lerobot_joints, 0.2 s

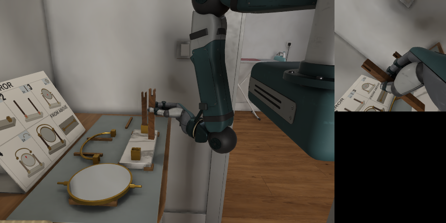R joints -51 79 117 -113 92, 351 416 194, 3 99 11, 100 -3 5, 9, tips 15 34 124, 21 58 125, 4 58 126. Torso joints 793. Base. Camera -322 343 417, 94 4 -33, 5 -100 2
{"j1.pos": -51.2, "j2.pos": 79.1, "j3.pos": 117.1, "j4.pos": -112.8, "j5.pos": 91.6, "grip.pos": 9, "thumb_x.pos": 15.4, "thumb_y.pos": 34.2, "thumb_z.pos": 124.3, "index_x.pos": 21.0, "index_y.pos": 58.2, "index_z.pos": 125.3, "middle_x.pos": 4.1, "middle_y.pos": 58.1, "middle_z.pos": 125.6, "t1.pos": 792.8, "forward.pos": 0.0, "left.pos": 0.0, "turn_left.pos": 0.0}

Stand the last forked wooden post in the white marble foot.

{"j1.pos": -50.9, "j2.pos": 79.2, "j3.pos": 116.9, "j4.pos": -112.5, "j5.pos": 91.8, "grip.pos": 0, "thumb_x.pos": 17.2, "thumb_y.pos": 49.9, "thumb_z.pos": 118.6, "index_x.pos": 21.0, "index_y.pos": 48.7, "index_z.pos": 122.2, "middle_x.pos": 4.4, "middle_y.pos": 51.3, "middle_z.pos": 122.6, "t1.pos": 792.8, "forward.pos": -26.2, "left.pos": 0.0, "turn_left.pos": -0.1}
